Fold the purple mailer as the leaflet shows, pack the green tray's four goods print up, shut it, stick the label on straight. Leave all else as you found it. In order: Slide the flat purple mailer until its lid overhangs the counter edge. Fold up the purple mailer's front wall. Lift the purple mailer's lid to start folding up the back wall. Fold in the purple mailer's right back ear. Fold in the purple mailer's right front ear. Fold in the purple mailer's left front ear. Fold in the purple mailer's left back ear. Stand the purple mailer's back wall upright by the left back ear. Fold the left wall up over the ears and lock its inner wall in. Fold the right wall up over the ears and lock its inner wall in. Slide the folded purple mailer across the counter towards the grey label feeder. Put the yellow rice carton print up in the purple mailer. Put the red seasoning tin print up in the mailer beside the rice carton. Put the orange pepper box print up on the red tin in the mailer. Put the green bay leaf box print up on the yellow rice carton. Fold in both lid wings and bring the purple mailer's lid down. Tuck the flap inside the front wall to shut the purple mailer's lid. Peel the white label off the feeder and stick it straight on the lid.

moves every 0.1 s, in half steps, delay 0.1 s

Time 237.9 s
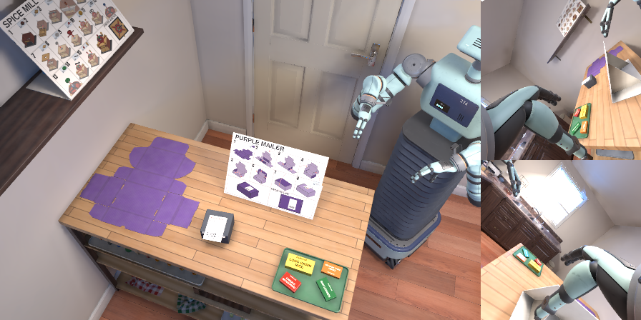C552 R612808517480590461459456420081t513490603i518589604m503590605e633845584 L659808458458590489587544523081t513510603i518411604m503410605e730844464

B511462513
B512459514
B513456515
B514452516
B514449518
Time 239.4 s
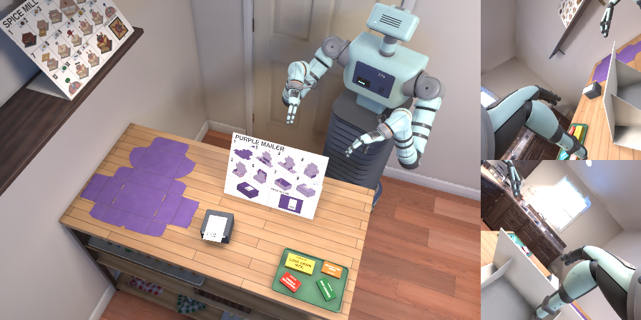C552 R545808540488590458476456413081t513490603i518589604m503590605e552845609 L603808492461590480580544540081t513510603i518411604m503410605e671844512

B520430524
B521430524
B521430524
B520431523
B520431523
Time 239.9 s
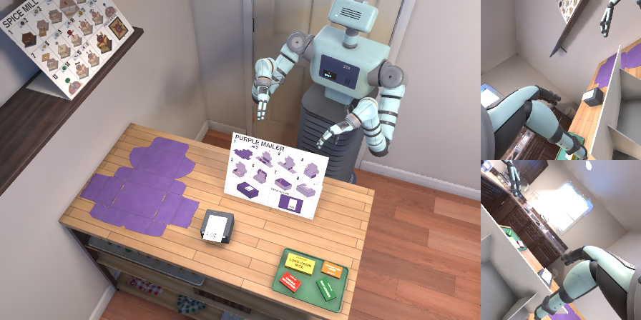C552 R517808545492590457484456412081t513490603i518589604m503590605e514845614 L579808502463590477577544547081t513510603i518411604m503410605e642844529

B520432523
B520433523
B519435522
B519437522
B518438521
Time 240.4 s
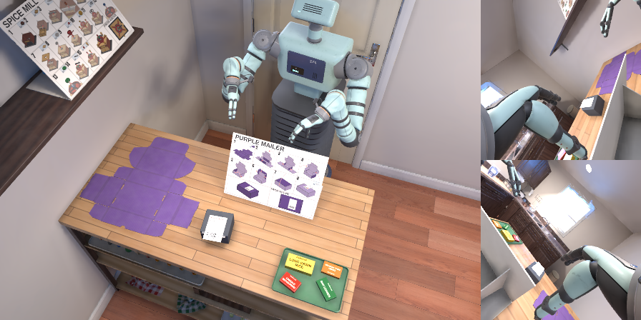C552 R484808547496590456492456410081t513490603i518589604m503590605e478845617 L550808511465590473572544554081t513510603i518411604m503410605e613844543

B517441520
B516443519
B516446518
B515449517
B514452517
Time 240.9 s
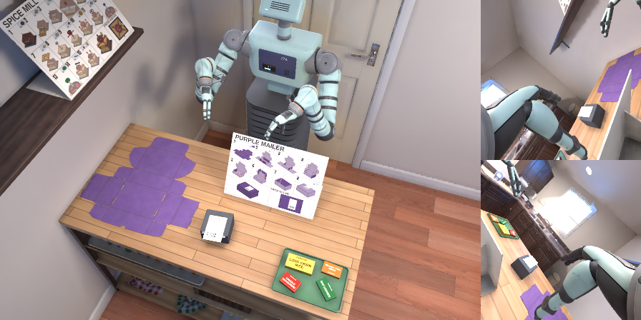C552 R458808547500590456499456410081t513490603i518589604m503590605e447845616 L526808516468590471567544560081t513510603i518411604m503410605e587844553

B513455515
B512459514
B510463513
B509466512
B508470510
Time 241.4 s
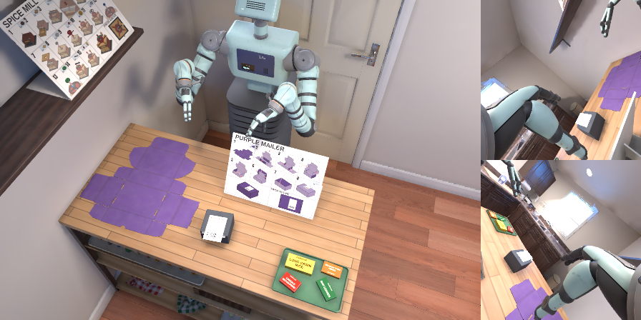C552 R438808546502590456505456410081t513490603i518589604m503590605e423845613 L508808519469590469564544564081t513510603i518411604m503410605e567844559

B508474508
B506479507
B505483506
B504487505
B502491503
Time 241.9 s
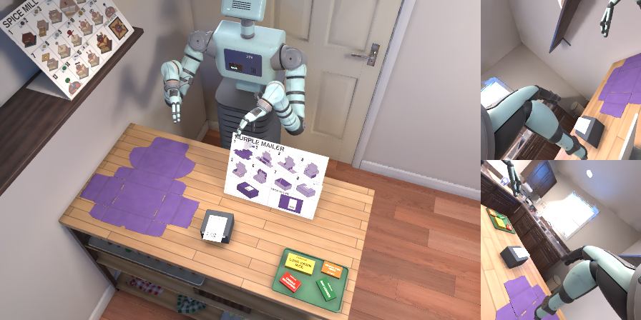C552 R427808544504590456507456410081t513490603i518589604m503590605e411845612 L498808520470590468562544566081t513510603i518411604m503410605e556844562

B501496501
hold
hold
hold
hold
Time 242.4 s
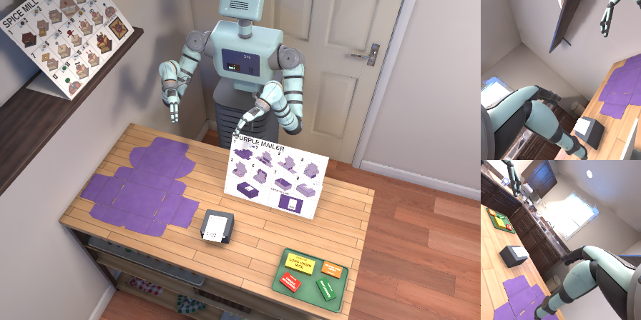C552 R426808544504590456508456410081t513490603i518589604m503590605e408845611 L497808520470590468561544566081t513510603i518411604m503410605e554844562

hold
hold
hold
hold
R496500502 L495498503
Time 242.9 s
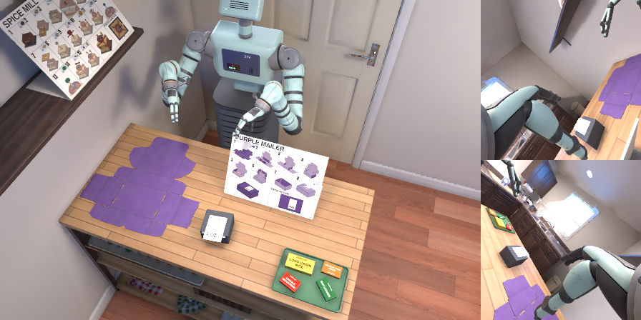C552 R426808544504590456508456410081t513490603i518589604m503590605e408845611 L497808520470590468561544566081t513510603i518411604m503410605e554844562

R468516498503502501500 L461504497502496499500
R439532494504506500500 L421508494504492496500
R423538493506508499500 L403510494506492495500
R421540494506508499500e490516525 L400510496505492497500
R423540493504506500500e492516524 L402510495505492497500e445474493
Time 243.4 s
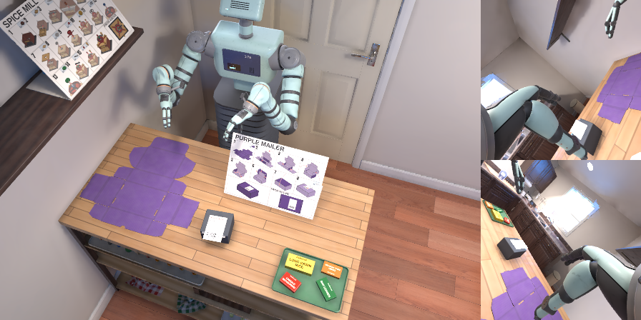C552 R415814542502591459505459409081t513490603i518589604m503590605e405847616 L484810518474592470559540570081t513510603i518411604m503410605e545842561

R429538492504506500500e488510521 L406510495505492497500e458462487
R429538492505508502500e489506519 L408512494505492497500e464454482
R429538492505508502500 L410514493505492497500e464448482
R428538493507508501500 L410520493505492497500e469442482
R428538493506508499500 L411528495504492498500e470440484
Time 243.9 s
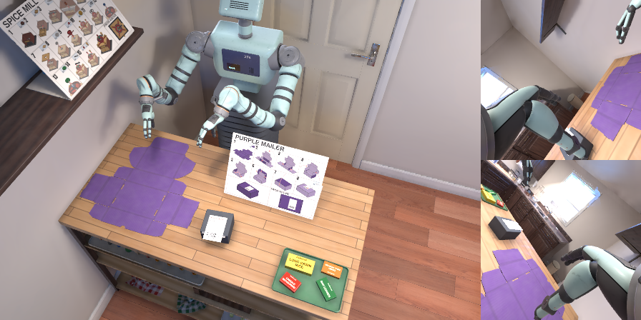C552 R396825540500593464500464407081t513490603i518589604m503590605e402850622 L459814516480594473555534576081t513510603i518411604m503410605e532831558

R429538492504508500500 L417540494504492498500e468446489
R428540493505508502500 L426552494505494497500e466450494
R429538492505506502500 L435560494504494498500e464462504
R429536492505508502500 L441566493503494501500e457484517
R429536492505508502500 L446572495504496500500
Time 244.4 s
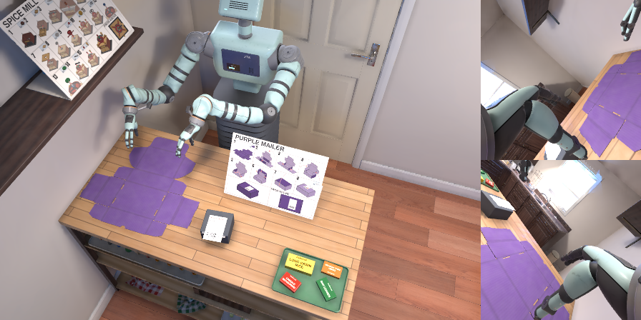C552 R372839537499595470493470405081t513490603i518589604m503590605e398848624 L434828514486596476550528582081t513510603i518411604m503410605e522817556

R429538492504508500500 L447576497504496498500
R428536491505508502500 L447576497504496498500
R434534493505506502500 L450570498503496501500e432476543
R461518497503504501500 L473542500e457476526
L496510500e485490510
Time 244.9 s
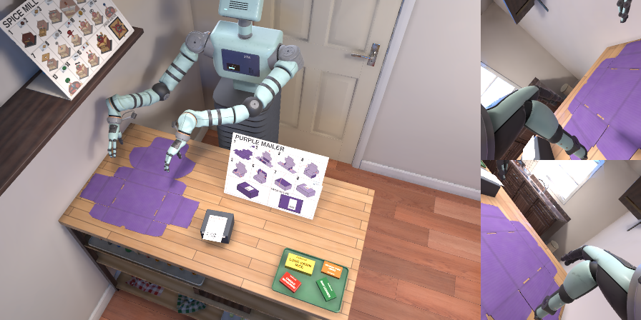C552 R352850535497597476486476404081t513490603i518589604m503590605e393842623 L418849512489597479547524585081t513510603i518411604m503410605e506814566

L505498502500500500500
hold
hold
hold
hold
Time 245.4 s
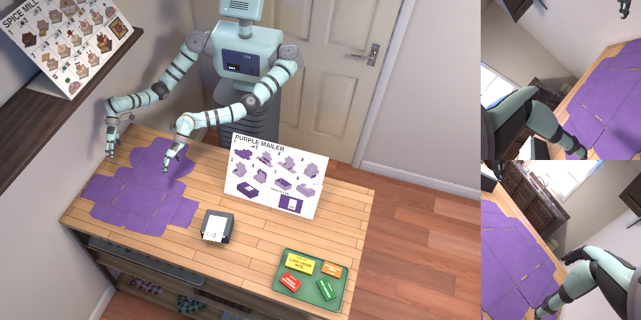C552 R350851535496597476486476404081t513490603i518589604m503590605e393841623 L417851512489597478546524585081t513510603i518411604m503410605e504813567

L504496504
L506494504
hold
hold
hold
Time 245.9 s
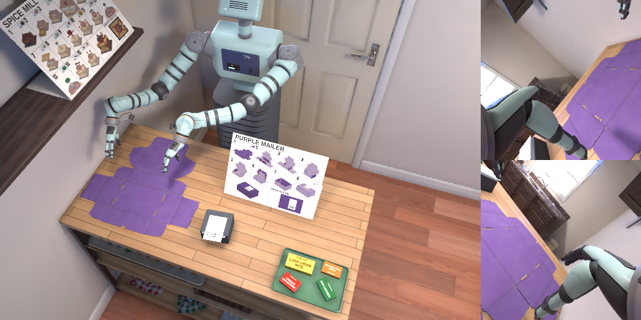C552 R350851535496597476486476404081t513490603i518589604m503590605e393841623 L417851512489597478546524585081t513510603i518411604m503410605e504813567

hold
R503502501 L504502503e496510504
R503516501e487512506 L504516503e493536508
R503532501e476526514 L504534503e492562511
R501544502e476536514 L503544501e491572509
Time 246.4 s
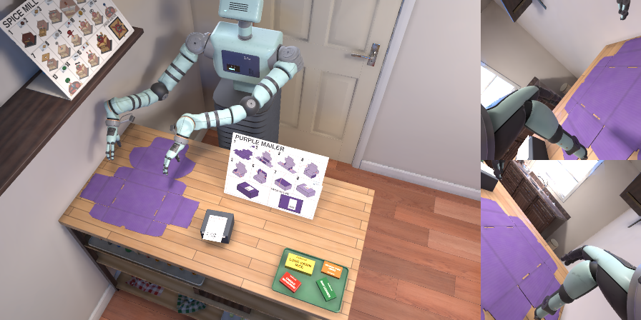C552 R350854535496597476486476404081t513490603i518589604m503590605e392843624 L417854512489597479547524585081t513510603i518411604m503410605e504817567

R501548502500500500500e478540513 L503548501500500500500e491574509
R503540501500500500500e478536511 L503544501e492568506
R504534503e480534510 L504536503e492564506
R504528503e478530511 L505528502e492562506
R504520503e474526511 L504520504e488560508
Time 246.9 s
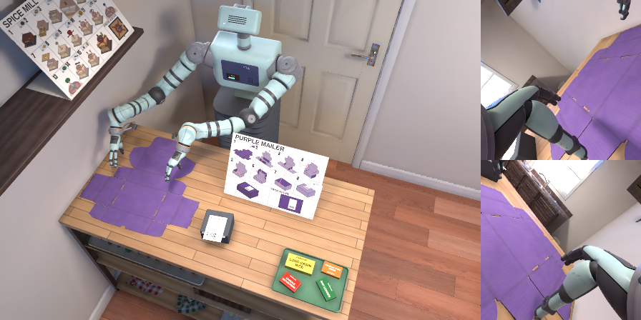C552 R350867535496597476485476404081t513490603i518589604m503590605e386854628 L417867512489597479547524585081t513510603i518411604m503410605e503837569

R504506503e474512511 Le486546512
Re485498505 L504496503
hold
hold
hold
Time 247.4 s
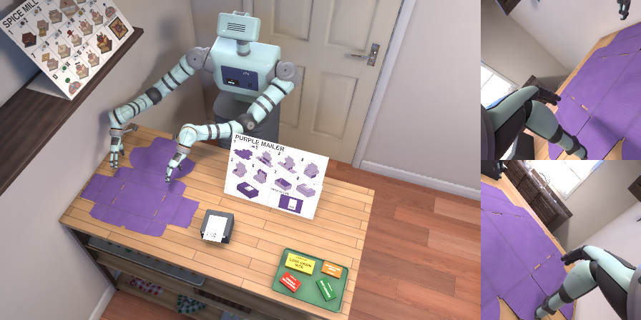C552 R350869535496597476485476404081t513490603i518589604m503590605e380857631 L417869512489597479547524585081t513510603i518411604m503410605e501847571

R504528504486500503500 L507526505481498512500e525536501
R504558509471500505500 L509554509465498519500e550564498
R505560511471500505500 L508560512469502518500e547552495
R504548509479500503500 L505550511476502514500e532530493
R503534505489500501500 L504536507487500509500e517510494
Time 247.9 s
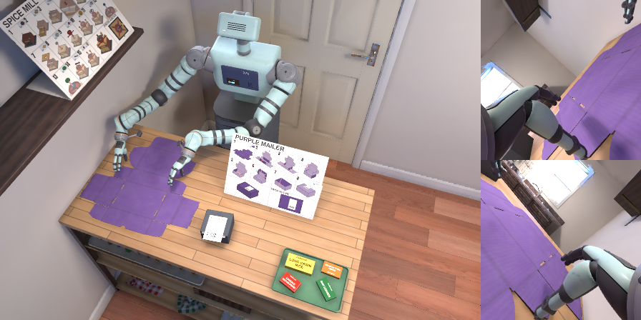C552 R351880536494591460487459410081t513490603i518589604m503590605e385866638 L418879513478589459542546578081t513510603i518411604m503410605e509857571

R503524501 L504524503e504500496
R503510501 L503510501e499496498
Le497494499
hold
hold
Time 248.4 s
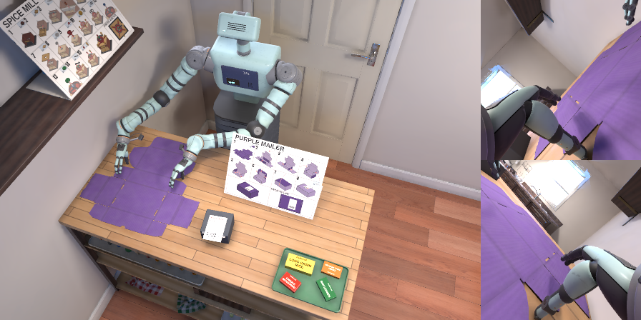C552 R350885536494590457487457411081t513490603i518589604m503590605e388870639 L418884513476586456541550576081t513510603i518411604m503410605e511859570

hold
hold
hold
R504496500 L504496500
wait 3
L503498501
R503500501 L503502501
R503502501 L504502503e499492494
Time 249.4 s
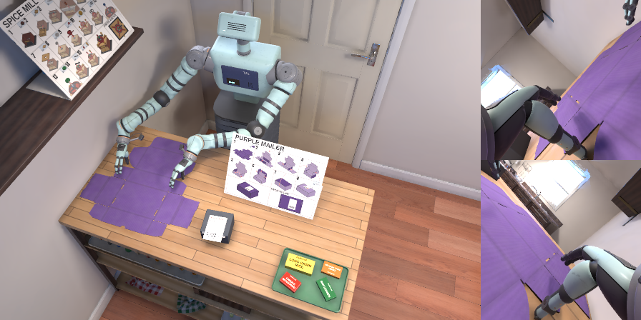C552 R351885536494590457487457411081t513490603i518589604m503590605e388870639 L418884513476586456541550576081t513510603i518411604m503410605e511859570

R503504501 L504504503e502490490
R503496501 L502496499e496502504
Lt501502499
hold
hold
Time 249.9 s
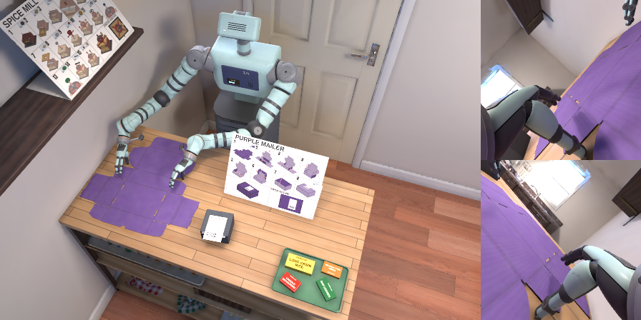C552 R351885536494590457487457411081t513490603i518589604m503590605e388870639 L418884513476587456541550576081t513510603i518411604m503410605e511859570

hold
R503496501
hold
R503498501 L504498503
R503500501 L504500503
L503502501e501490493
R503502501 Le501486488
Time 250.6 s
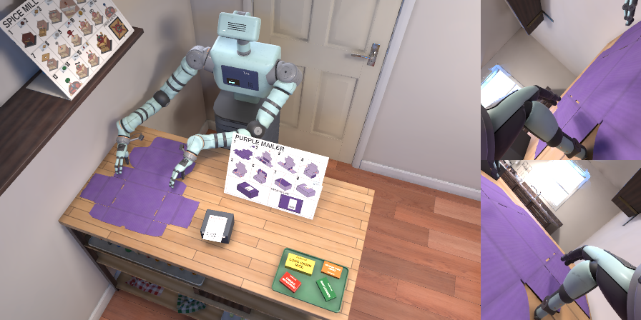C552 R351885536494590457487457411081t513490603i518589604m503590605e388870639 L418884513476586456541550576081t513510603i518411604m503410605e511859570

L502504499
Lt500501499
R500498500t501499500 L502498499
hold
Lt502500500
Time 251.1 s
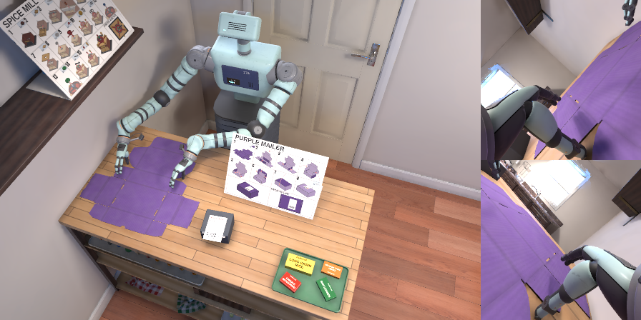C552 R351885536494590458487457411081t513490603i518589604m503590605e388870639 L418884513476587456541550576081t513510603i518411604m503410605e511857568

Rt500499500 Lt502498500
R504498503 Lt501496501
Lt501495501
hold
Lt500499501
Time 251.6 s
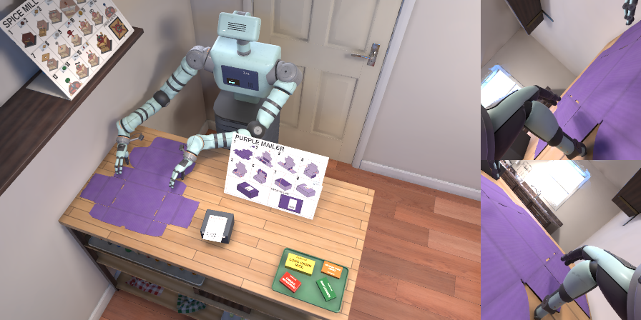C552 R351885536494590457487457411081t513490603i518589604m503590605e388870639 L418885513476587456541550576081t514507603i518411604m503410605e512857568

R504498500 L499496503t499503500
R514496493498500501500 L488496504500502500500t499504500e486482498
R525496488 L479496503t499504500e476470496
R527498491 L481496507t500503499e476472501
R528498502502502499500 L491496513t501502499e488484499
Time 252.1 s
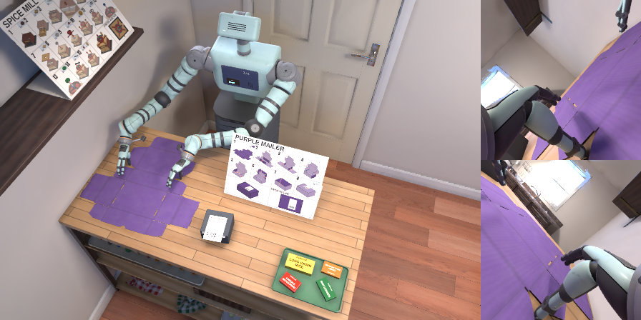C552 R354885534494590457487456411081t512489603i518589604m503590605e389871638 L415884514476587456542550576081t512510603i518411604m503410605e509854568

R534500523506502499500t501500500 L512494525e516502488
R541502542511502499500t502500500 L533496540500502500500e539516479
R544502549514500497500 L543498550t501500501e547526486
R545502551514500497500 L544498552502502499500e543534497
R545504551514500497500 L544498552505500497500e538536501
